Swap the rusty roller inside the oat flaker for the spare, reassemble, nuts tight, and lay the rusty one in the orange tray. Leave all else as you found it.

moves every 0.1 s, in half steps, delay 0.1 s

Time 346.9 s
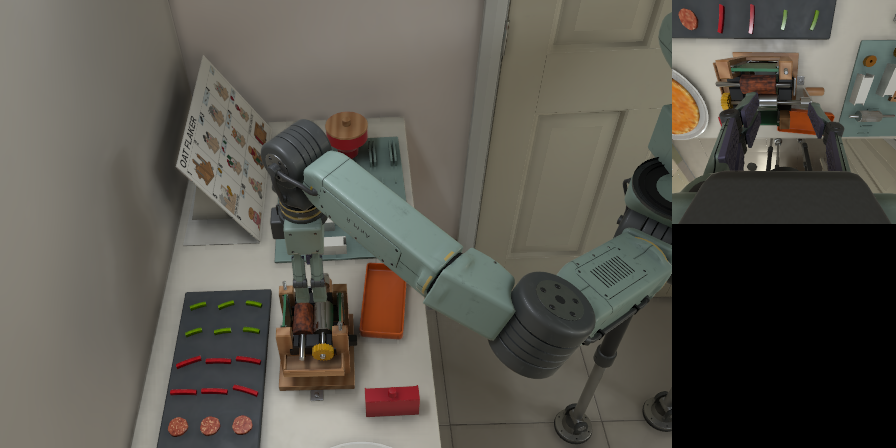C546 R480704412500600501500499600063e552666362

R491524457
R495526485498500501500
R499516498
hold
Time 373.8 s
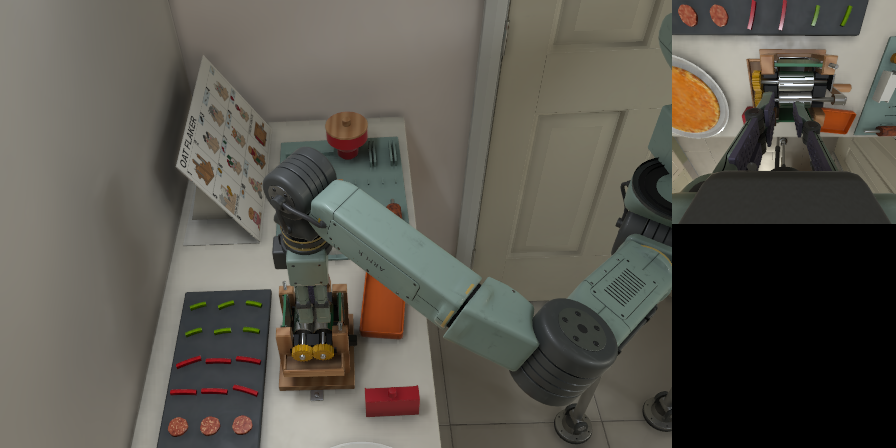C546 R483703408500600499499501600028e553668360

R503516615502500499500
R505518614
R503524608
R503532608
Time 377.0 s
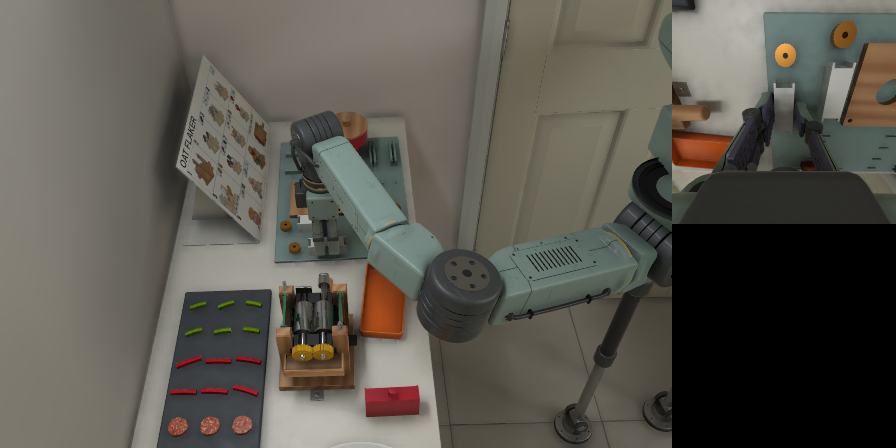C546 R484735462500600500498500600023e531679385

hold
hold
hold
hold
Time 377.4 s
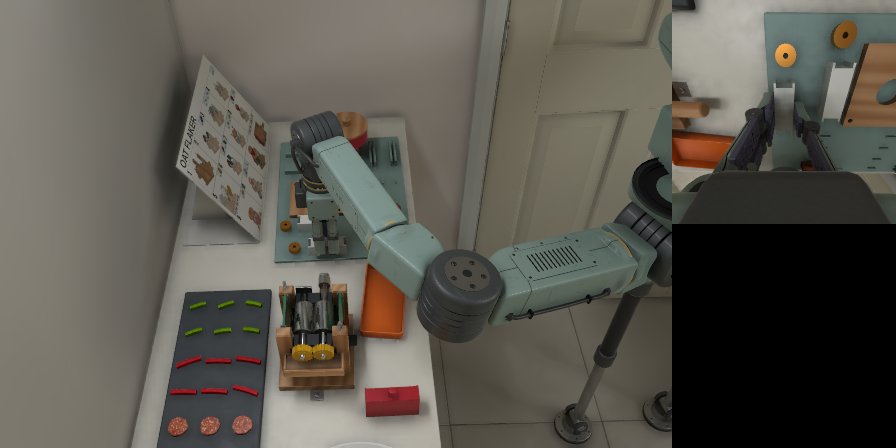C546 R484735462500600500498500600023e531679385

hold
R500492500
R500480500
R499458490
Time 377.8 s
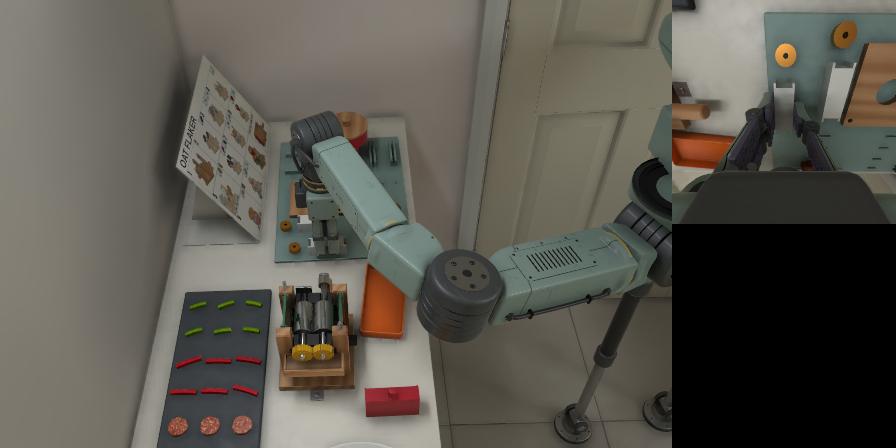C546 R484734462500600500498500600023e531678385

R499436471
R498418448
R498414434
R495418424
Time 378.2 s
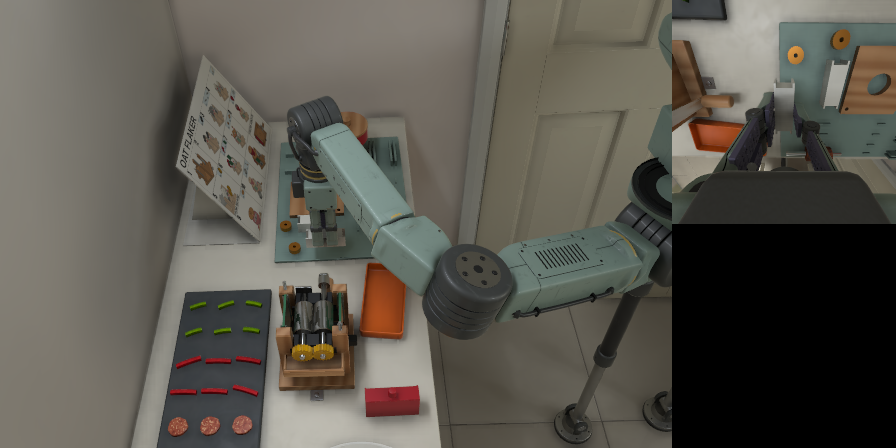C546 R484720455500600500498500600023e536672381

R494422416499502498500
R496426413
R496432413
R494436409498500501500
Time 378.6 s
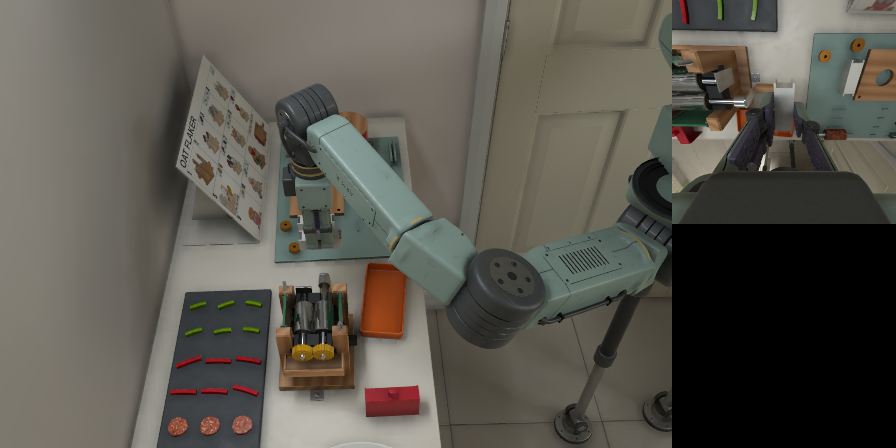C546 R483705438500600501498499600023e543666373

R494440403
R495444399
R495452397
R495470397
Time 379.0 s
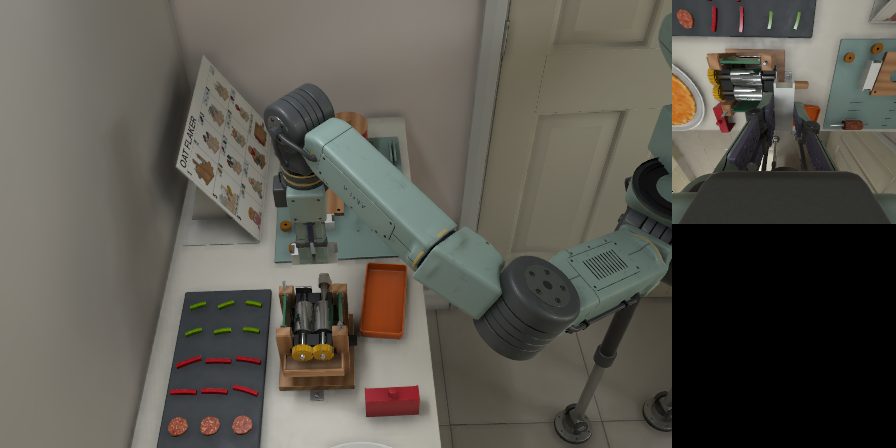C546 R482693419500600500499500600023e550662366

R495492399500502500500
R496522415
R496552440
R496566468
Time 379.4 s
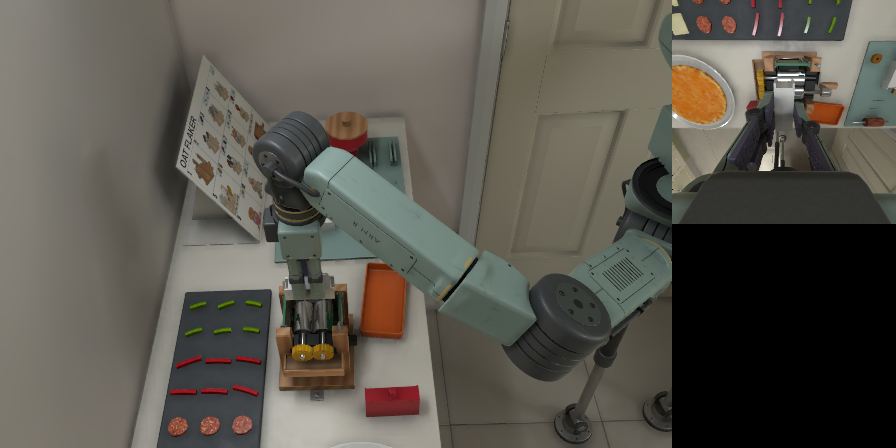C546 R481693400500600501499499600023e555666359

R500560485
R501538497
R500518500
hold
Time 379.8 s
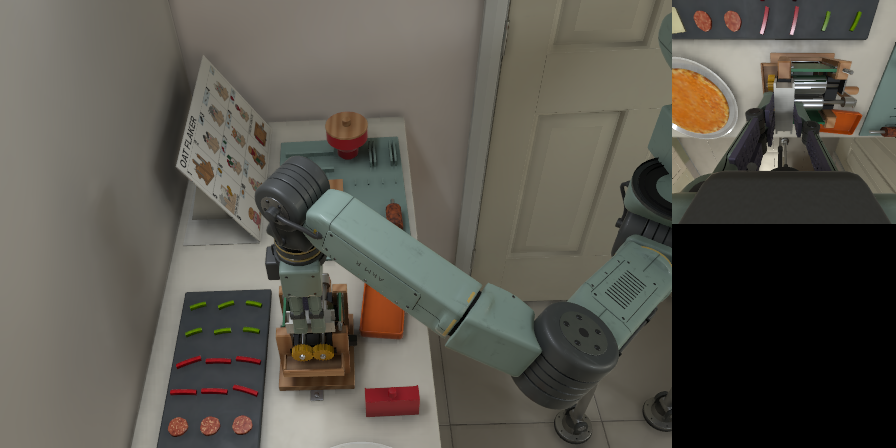C546 R481703397500600500500500600023e556670356

hold
hold
hold
hold
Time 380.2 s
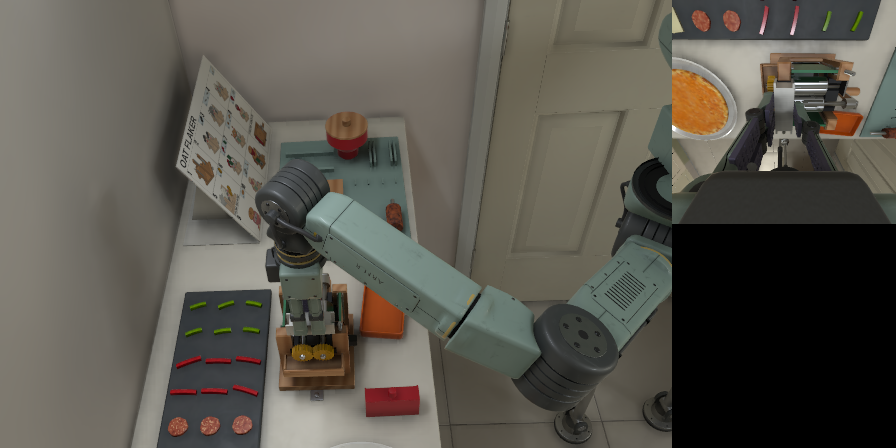C546 R481704397500600500499500600023e556670356

R500502500
R500508500
R500518500
R500528500
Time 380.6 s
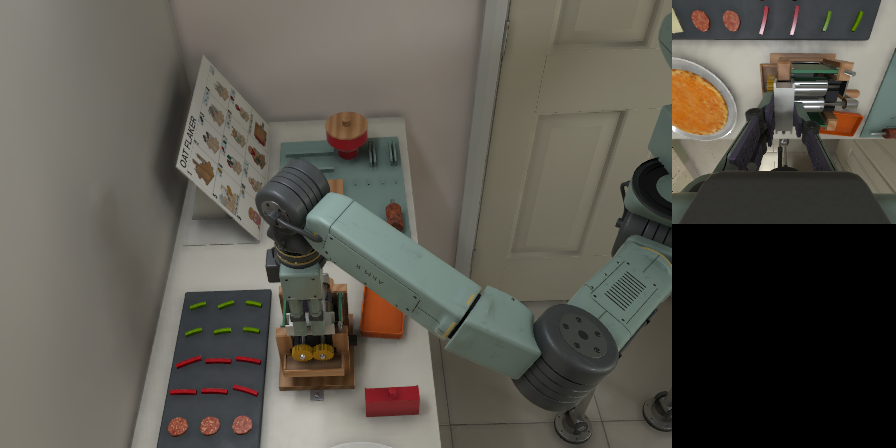C546 R481705397500600500500500600023e556671355

R500532500
R500530500
R500520500
R500512500
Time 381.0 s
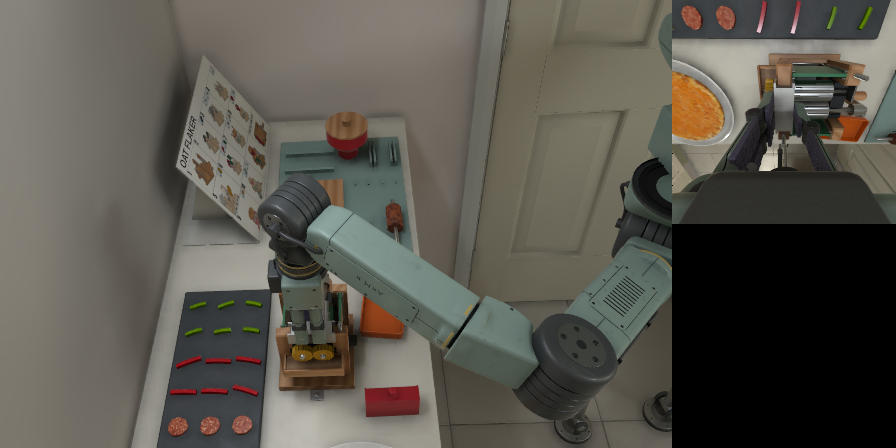C546 R481711397500600500500500600023e557674354

hold
hold
hold
hold
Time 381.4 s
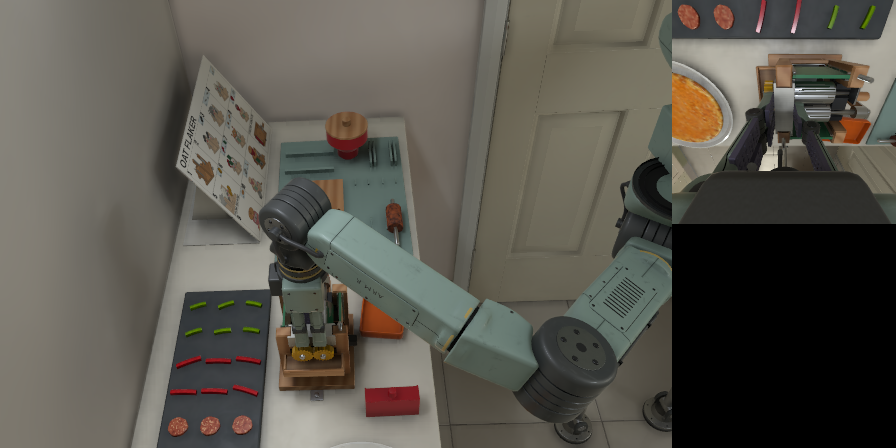C546 R481711397500600500500500600023e557674354

R500504500500500500513
hold
hold
hold
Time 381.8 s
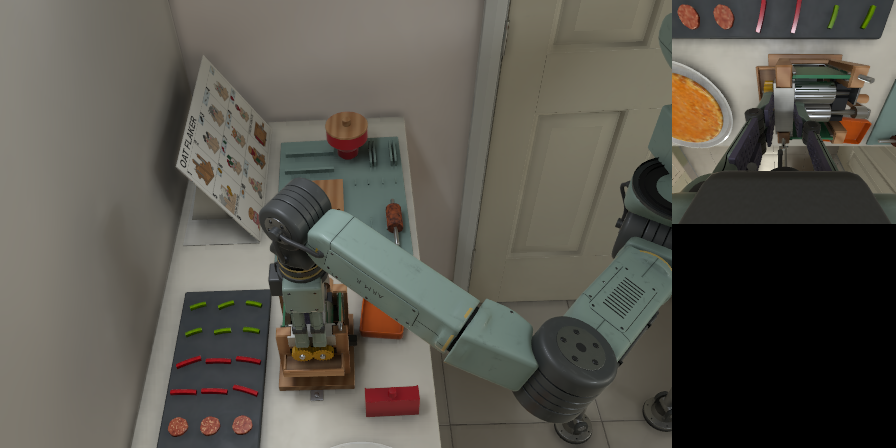C546 R480712397500600500500500600029e557674354

hold
hold
R500490500
R500472500
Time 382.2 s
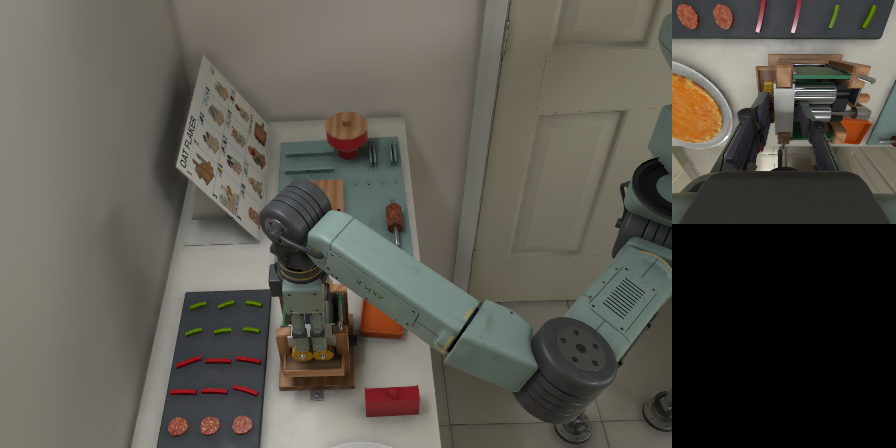C546 R481712397500600500500500600036e557674354

R499458511
R499450530
R499458557
R499476584e470474539
